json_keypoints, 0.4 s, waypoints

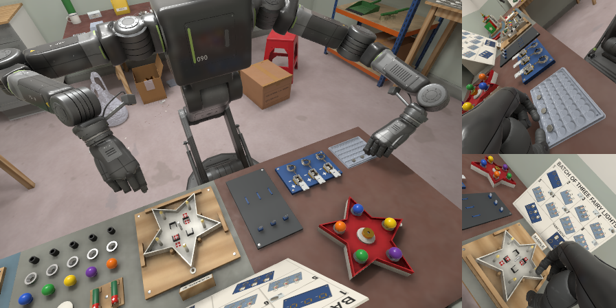R 397 -328 952, 0 0 -100, 94 34 0, 17, tips 15 24 124, 15 69 125, 7 43 74, -10 40 66, -21 39 60. L 480 402 798, -1 -2 -100, -3 100 -2, 5, tips 17 -33 106, 18 -61 108, 7 -44 74, -10 -40 66, -22 -39 59. Base. Camera 817 -205 1420, -65 20 -74, 37 93 -8
{"right": {"points": [397.9, -328.1, 1072.1, 380.3, -334.3, 952.2, 414.7, -321.7, 952.1], "thumb": [15.1, 24.5, 124.4], "index": [15.5, 69.0, 125.4], "middle": [6.7, 43.3, 73.6], "ring": [-9.5, 40.0, 66.3], "little": [-21.5, 39.0, 59.5]}, "left": {"points": [480.8, 404.5, 918.4, 479.5, 414.6, 798.1, 480.4, 389.9, 798.6], "thumb": [17.3, -32.8, 106.3], "index": [17.9, -61.5, 108.2], "middle": [6.6, -43.5, 73.7], "ring": [-9.8, -39.9, 65.8], "little": [-21.8, -39.3, 59.2]}, "base": [0.0, 0.0, 0.000]}

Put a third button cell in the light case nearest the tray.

{"right": {"points": [397.8, -328.3, 1072.1, 380.1, -334.3, 952.2, 414.6, -321.7, 952.0], "thumb": [15.3, 24.8, 124.4], "index": [15.4, 68.9, 125.3], "middle": [6.7, 43.4, 73.8], "ring": [-9.6, 40.0, 66.5], "little": [-21.3, 39.1, 59.5]}, "left": {"points": [481.2, 407.7, 910.6, 480.7, 418.0, 790.4, 480.8, 393.5, 790.8], "thumb": [17.3, -33.1, 106.4], "index": [17.8, -61.6, 108.2], "middle": [6.5, -43.5, 73.8], "ring": [-9.8, -40.0, 65.2], "little": [-21.6, -39.2, 59.1]}, "base": [0.1, -0.1, 0.000]}
